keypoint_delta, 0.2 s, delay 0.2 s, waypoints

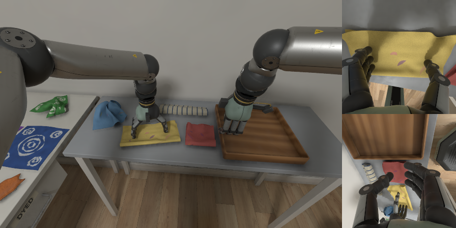R 200 417 425, -3 96 26, -10 26 -96, 24, tips 0 -22 145, 23 20 147, 0 20 147, -23 20 147. L -91 523 494, -2 100 0, 100 2 10, 116, tips 0 68 145, 23 -66 147, 0 -66 147, -23 -66 147. Base. Camera 550, 0 66 76, 100 0 0

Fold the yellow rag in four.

R498499502t500500500i500500500m500501499r500500500 L498501501505499502497500498t500500500i500500500m500500500r500500500 B501499500
